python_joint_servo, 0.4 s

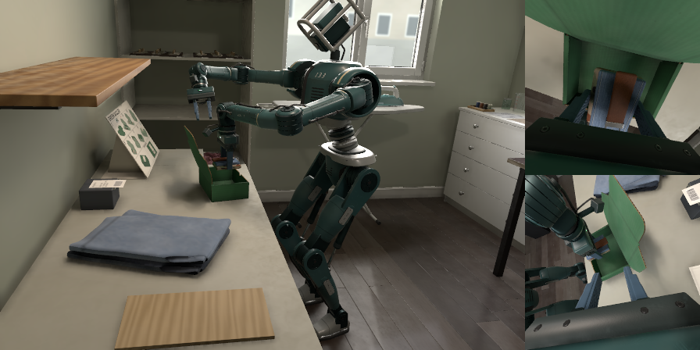R joints 89 44 -83 83 117 -73 -39, 536 -140 273, 1 59 -81, 97 -22 -14, 40. L joints 75 14 -85 80 76 -90 66, 483 20 116, -1 1 -100, 0 -100 -1, 74. Torso joints 377. Base. Camera 900 1478 600, -34 -88 -33, -94 35 4
right.servo_j([1.553, 0.771, -1.451, 1.440, 2.037, -1.277, -0.684])
right.gripper.move(0.040)
left.servo_j([1.307, 0.242, -1.480, 1.404, 1.321, -1.567, 1.150])
left.gripper.move(0.074)
torso.move(0.377)
base.move(0.000, 0.000, 0.000)

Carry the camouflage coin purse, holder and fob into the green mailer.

right.servo_j([1.541, 0.617, -1.373, 1.224, 2.097, -1.318, -0.998])
left.servo_j([1.207, 0.166, -1.555, 1.209, 1.249, -1.411, 1.065])
left.gripper.move(0.069)
torso.move(0.378)
